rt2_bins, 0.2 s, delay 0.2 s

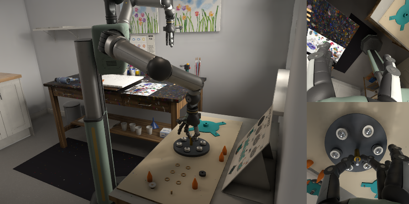R 465 -300 874, -3 4 -100, -51 86 5, 13, tips 0 -17 145, 23 80 144, 0 13 146, -23 80 144. L 426 387 1311, 0 0 -100, 0 -100 0, 126, tips 0 76 145, 23 -74 147, 0 -74 147, -23 -74 147. Base. Camera 267 -1434 1491, 0 94 -33, 100 -2 -5

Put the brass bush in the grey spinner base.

0 128 128 128 128 128 128 216 128 126 128 128 128 128 128 130 128 128 128 128 128 128 128 128 128 128 0 128 128 128 128 128 128 128 128 128 128 128 128 128 128 128
